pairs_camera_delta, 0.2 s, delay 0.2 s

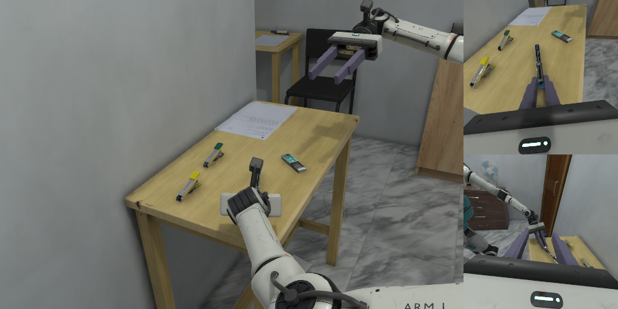R 230 -193 918, -64 64 -43, -72 -28 64, 60. L 58 121 949, 11 9 99, 99 1 -12, 18. Camera 1343, -5 -87 -49

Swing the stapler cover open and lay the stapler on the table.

R: position x=+20 y=+0 z=+14 rotation rx=+9.6 ry=+4.4 rz=-5.8 | L: position x=+1 y=+3 z=+3 grip=+18
